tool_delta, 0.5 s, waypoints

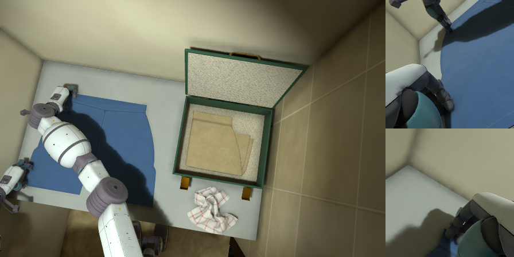R -613 1308 337, -1 100 1, 23 -1 97, 48, tips 21 23 153, 30 92 154, 6 92 154. L -788 1308 -23, -10 99 2, -15 0 -99, 48, tips 22 -23 153, 30 -92 155, 6 -92 154. Base. Camera 1330, 0 99 15, 100 0 0

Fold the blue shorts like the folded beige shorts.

R501496504501500500486t500507500i500493501m500492500 L500496504499500500488t500494500i500507500m500507500 B500500500
